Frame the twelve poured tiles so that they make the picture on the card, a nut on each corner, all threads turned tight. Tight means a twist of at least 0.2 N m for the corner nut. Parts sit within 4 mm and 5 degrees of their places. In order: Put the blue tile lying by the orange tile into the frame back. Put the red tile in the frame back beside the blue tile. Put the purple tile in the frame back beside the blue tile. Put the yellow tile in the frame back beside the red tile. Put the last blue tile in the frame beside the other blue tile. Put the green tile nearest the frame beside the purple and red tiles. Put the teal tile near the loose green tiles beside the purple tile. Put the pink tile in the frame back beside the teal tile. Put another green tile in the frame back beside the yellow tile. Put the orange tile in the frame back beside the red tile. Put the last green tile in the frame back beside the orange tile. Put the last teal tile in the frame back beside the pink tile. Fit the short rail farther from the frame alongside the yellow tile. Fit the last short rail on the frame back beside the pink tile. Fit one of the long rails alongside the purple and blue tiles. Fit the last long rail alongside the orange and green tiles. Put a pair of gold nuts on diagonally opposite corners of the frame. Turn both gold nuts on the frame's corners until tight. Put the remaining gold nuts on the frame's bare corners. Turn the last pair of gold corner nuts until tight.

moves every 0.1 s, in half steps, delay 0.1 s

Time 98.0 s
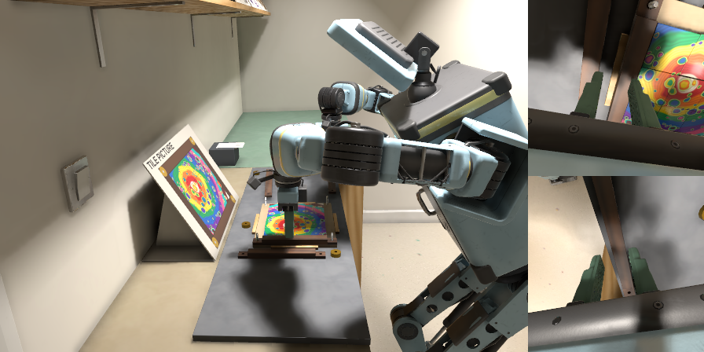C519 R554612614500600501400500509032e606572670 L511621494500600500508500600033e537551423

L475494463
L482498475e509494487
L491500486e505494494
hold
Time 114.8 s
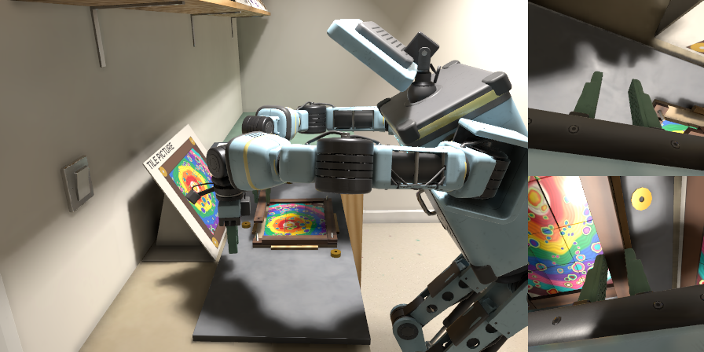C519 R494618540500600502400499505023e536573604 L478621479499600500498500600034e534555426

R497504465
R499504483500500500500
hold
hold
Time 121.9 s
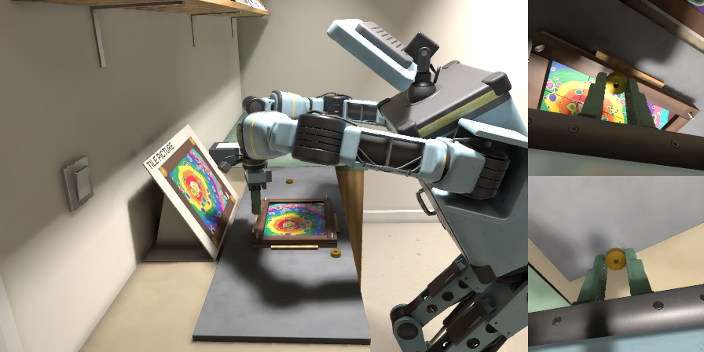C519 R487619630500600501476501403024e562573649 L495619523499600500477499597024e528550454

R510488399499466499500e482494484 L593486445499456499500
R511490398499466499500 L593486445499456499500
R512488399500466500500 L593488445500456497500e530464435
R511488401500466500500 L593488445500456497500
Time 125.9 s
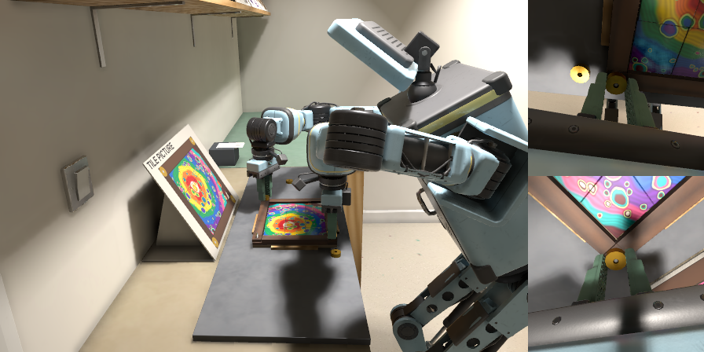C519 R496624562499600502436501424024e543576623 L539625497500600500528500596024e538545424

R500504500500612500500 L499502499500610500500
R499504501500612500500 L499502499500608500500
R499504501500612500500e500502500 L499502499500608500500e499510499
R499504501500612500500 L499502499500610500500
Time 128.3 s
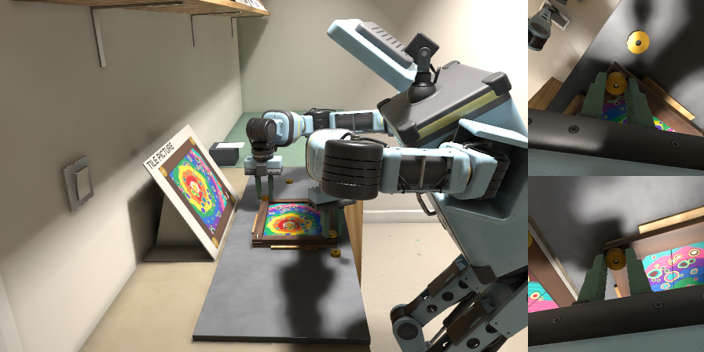C519 R496624562499600501599501487032e543582623 L539626498500600500407500464031e536556422

hold
hold
R500498500501494499500 L497500500501492501500
R500498500500464497500e499490499 L497500500501462501500
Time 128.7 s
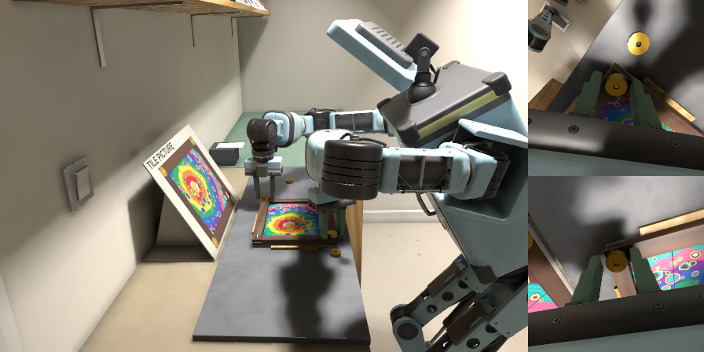C519 R496624562500600502599501489035e543582623 L539626497500600500408500462035e536556421

R499500499499430499500 L500500500500430500500
R500500500500408500500 L501500501500406500500e500490506
R500500500500396500500 L501500501500394500500
R500498500500390500500 L500498500500390500500e502488507
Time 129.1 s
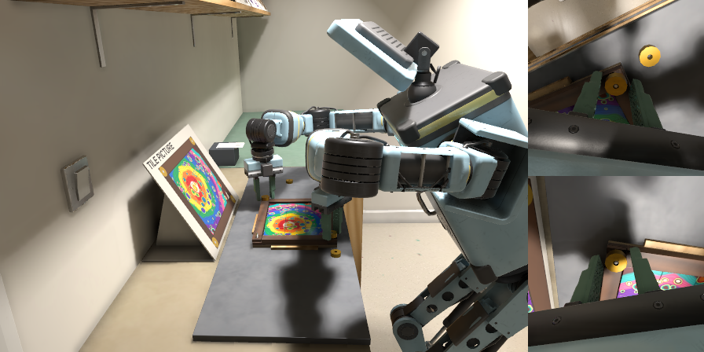C519 R496624562500600502586499551035e543580623 L539626498500600500450500414035e536554422

R500500500500388500500 L500500500500390500500
R500500500500390500500e500492503 L500500500500390500500e501490501
R500500500499390499500 L500500500500390500500
R500500500499390499500 L499498499500390500500e503488500
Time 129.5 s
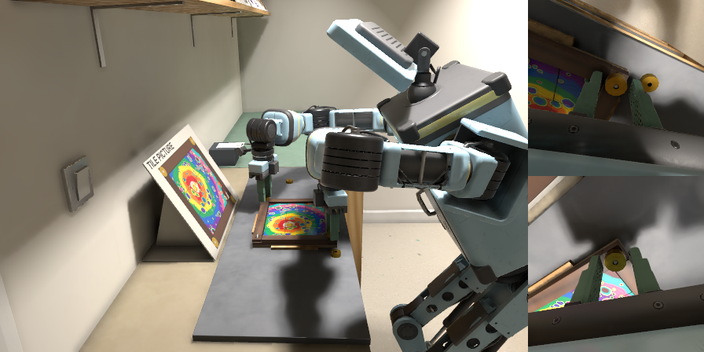C519 R496624562500600502520498598035e543579623 L539626498500600500530500405035e537552423

R500500500500390500500 L499500499500390500500
R500500500500388500500 L500500500500388500500
R500500500500388500500e500492500 L501500501500388500500e503490503
R499500499500390500500 L500500500501390501500
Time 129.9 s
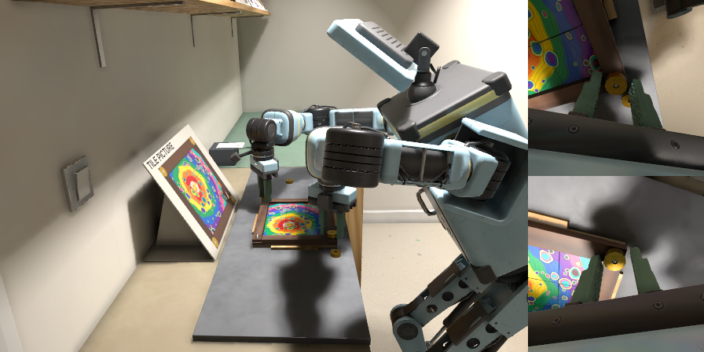C519 R496624562500600502441498581035e543578623 L539626497500600500591500458035e537550423

R500500500500390500500 L500500500501390501500e503490503
R500500500500390500500 L500500500500390500500
R500500500500390500500 L500500500500390500500e502488504
R500500500500390500500 L500500500500390500500
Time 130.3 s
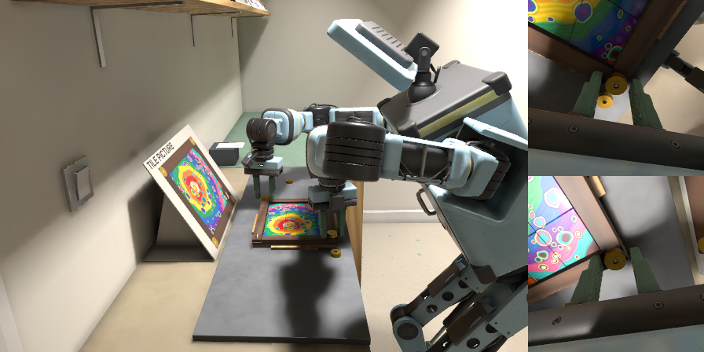C519 R496624562499600502402499521035e543578623 L539626497500600500596500529035e537549423

R500498500500388500500e500492500 L500498500500390500500e504482507
R500500500500388500500 L500500500500388500500
R500500500500390500500 L500500500500388500500
R500502500500390500500 L500500500500390500500e503488503
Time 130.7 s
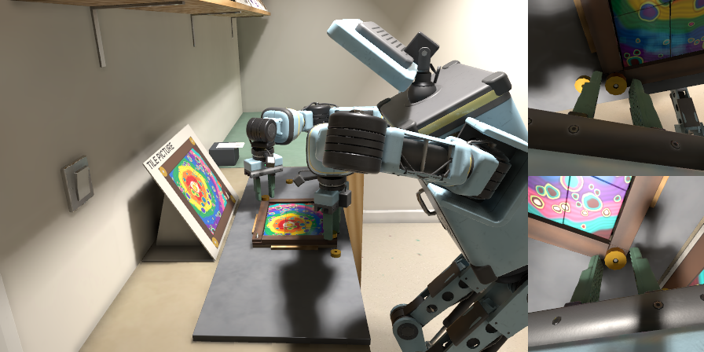C519 R496624562499600502425501434035e543577623 L539625497500600500533500594035e538545424

R500500500500390500500e499494499 L500500500500390500500
R500500500500390500500 L501500501500390500500
R500498500500390500500 L500500500500392500500
R500500500500398500500e500496500 L500500500500400500500e504484507
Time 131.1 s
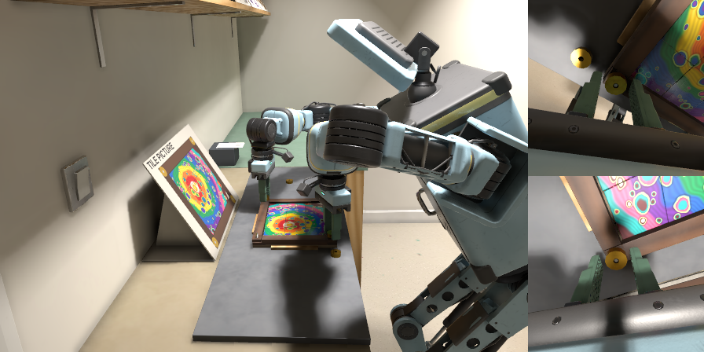C519 R496624562499600502488502401035e543576623 L539625498500600500462500592035e538543425

R500500500500414500500 L500498500500414500500
R500500500500450500500 L500498500500448500500
L500500500500482500500
R500500500500498500500
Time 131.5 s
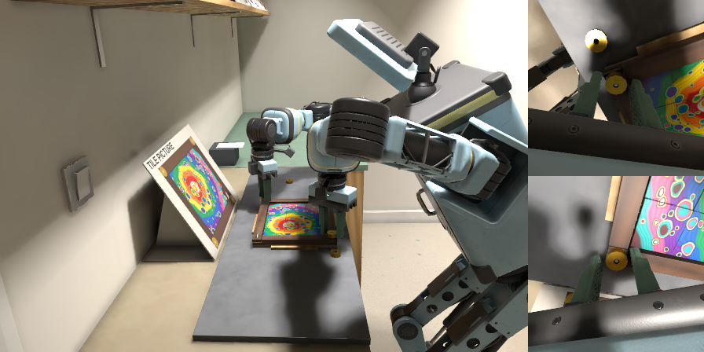C519 R496624562500600502538502408035e543576623 L539625497500600500421500562035e539541426

R500500500500500500477 L500500500500500500477
hold
hold
hold
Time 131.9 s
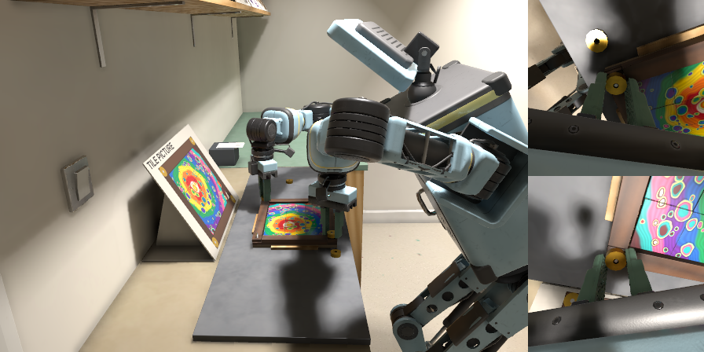C519 R496624562500600502539502408024e543576623 L539625497500600500421500561024e539541426

R500500500500504500500 L500500500500504500500
R500500500500522500500 L500500500500524500500
R499500501500546500500 L500500500500548500500
R499500501500574500500e500498500 L500500500500576500500
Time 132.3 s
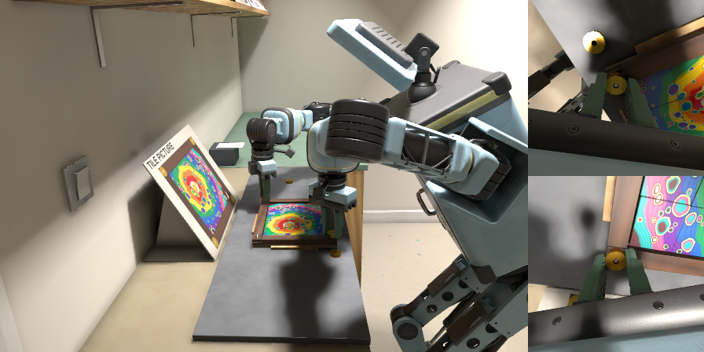C519 R496624562500600502522502402024e543576623 L539625497500600500434500575024e539542426

R499500501500596500500 L500500500500598500500
R500500500500606500500 L500500500500606500500e498508496
R500500500500608500500 L500500500500608500500
R500500500500608500500e500498500 L500500500500610500500
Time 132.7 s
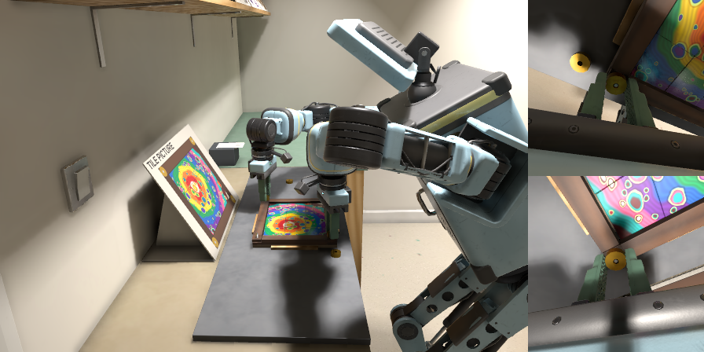C519 R496624562500600502458501409024e543577623 L539625497500600500494500600024e538544425

R500500500500608500500 L500500500500610500500
R500500500500608500500 L500500500500608500500e498508496
R499500501500606500500 L500500500500608500500
R499500501500606500500 L500500500500610500500
